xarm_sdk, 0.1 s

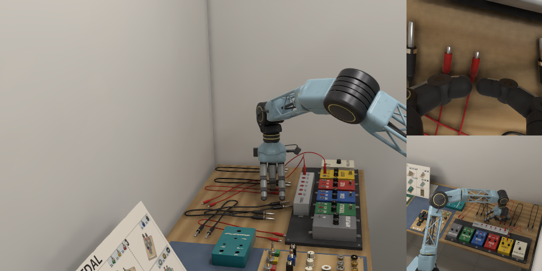R 758 -177 24, -2 4 -100, -30 95 4, 4, tips 0 -15 158, 30 123 159, 0 12 160, -30 124 157. Base. Camera 241 1500 722, 41 -87 -27, -91 -41 -5
arm.set_servo_cartesian([758.0, -176.7, 24.2, 177.5, -0.6, -162.6])
arm.set_gripper_position(21)
arm.move_thumb(0.0, -14.9, 157.6)
arm.move_index(30.3, 123.0, 158.6)
arm.move_middle(0.0, 12.3, 159.6)
arm.move_ring(-30.3, 123.9, 157.4)
base.move(0.0, 0.0, 0.0)

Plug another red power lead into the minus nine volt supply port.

arm.set_servo_cartesian([757.2, -176.6, 19.1, 177.2, 0.0, -162.6])
arm.set_gripper_position(27)
arm.move_thumb(0.0, -15.2, 157.9)
arm.move_index(30.3, 126.0, 155.6)
arm.move_middle(0.0, 12.9, 160.0)
arm.move_ring(-30.3, 124.9, 156.5)
